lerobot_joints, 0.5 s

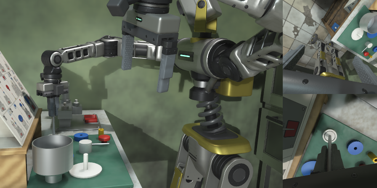R joints 93 30 -103 68 97 -81 89, 557 -202 127, 0 0 -100, -79 -61 0, 9. L joints 146 72 -124 93 -58 104 -136, 380 375 351, 0 -25 -97, 34 -91 24, 110. Torso joints 474. Base. Camera 544 894 416, -29 -94 -19, -96 29 4
{"right_j1.pos": 93.3, "right_j2.pos": 30.4, "right_j3.pos": -102.7, "right_j4.pos": 67.9, "right_j5.pos": 96.9, "right_j6.pos": -80.8, "right_j7.pos": 89.1, "right_grip.pos": 9, "left_j1.pos": 146.3, "left_j2.pos": 71.7, "left_j3.pos": -124.1, "left_j4.pos": 93.3, "left_j5.pos": -58.3, "left_j6.pos": 103.9, "left_j7.pos": -136.4, "left_grip.pos": 100, "t1.pos": 474.4, "forward.pos": 0.0, "left.pos": 0.0, "turn_left.pos": 0.0}

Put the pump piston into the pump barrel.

{"right_j1.pos": 100.8, "right_j2.pos": 34.3, "right_j3.pos": -102.4, "right_j4.pos": 69.7, "right_j5.pos": 100.6, "right_j6.pos": -87.0, "right_j7.pos": 84.5, "right_grip.pos": 0, "left_j1.pos": 146.4, "left_j2.pos": 71.6, "left_j3.pos": -124.0, "left_j4.pos": 93.4, "left_j5.pos": -58.3, "left_j6.pos": 104.0, "left_j7.pos": -136.3, "left_grip.pos": 100, "t1.pos": 473.7, "forward.pos": 0.0, "left.pos": 0.0, "turn_left.pos": 0.0}
